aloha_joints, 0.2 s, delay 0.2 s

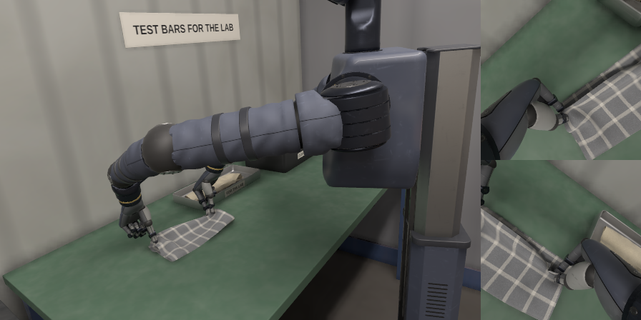R joints 55 40 -73 104 46 -78 85, 509 -130 33, -25 27 -93, 90 -30 -33, 0, tips 11 38 126, 17 51 125, 6 45 65, -10 42 58, -22 41 52. L joints 84 10 -114 49 110 -57 8, 609 54 31, -48 10 -87, -74 48 47, 0, tips 13 -39 125, 17 -51 125, 6 -45 65, -10 -42 58, -22 -41 52. Torso joints 726. Base. Camera 83 809 530, 29 -90 -31, -96 -28 -9
[1.464, 0.168, -1.985, 0.864, 1.927, -1.000, 0.133, 0.00, 0.013, -0.039, 0.125, 0.017, -0.051, 0.125, 0.006, -0.045, 0.065, -0.010, -0.042, 0.058, -0.022, -0.041, 0.052, 0.956, 0.706, -1.280, 1.823, 0.808, -1.363, 1.490, 0.00, 0.011, 0.038, 0.126, 0.017, 0.051, 0.125, 0.006, 0.045, 0.065, -0.010, 0.042, 0.058, -0.022, 0.041, 0.052, 0.726, 0.000, 0.000, 0.000]

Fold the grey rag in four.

[1.463, 0.167, -1.984, 0.858, 1.927, -1.001, 0.130, 0.18, 0.015, -0.025, 0.124, 0.015, -0.069, 0.125, 0.006, -0.044, 0.073, -0.010, -0.041, 0.064, -0.021, -0.040, 0.059, 0.956, 0.707, -1.279, 1.824, 0.808, -1.363, 1.490, 0.18, 0.015, 0.025, 0.125, 0.015, 0.069, 0.124, 0.006, 0.045, 0.072, -0.010, 0.040, 0.065, -0.021, 0.040, 0.058, 0.726, 0.000, 0.000, 0.000]
